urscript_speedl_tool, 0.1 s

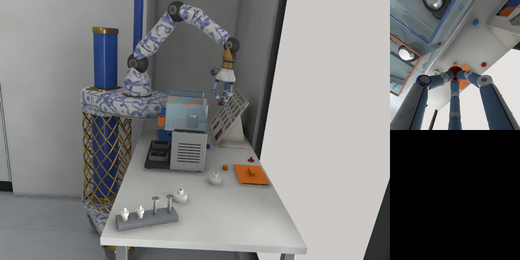R 153 317 1399, -7 100 -4, 98 8 17, 8, tips 0 -12 146, 11 7 146, -10 6 146. Base. Camera 1349, 3 32 95, 100 -9 0

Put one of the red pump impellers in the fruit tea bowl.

speedl(in_tool([-0.024, -0.193, -0.150, -0.02, -0.07, -1.15]), a=5)
rq_move(255)
set_thumb([0.000, 0.000, 0.000])
set_index([0.000, 0.000, 0.000])
set_middle([0.000, 0.000, 0.000])
set_base([0.000, 0.000, 0.00])
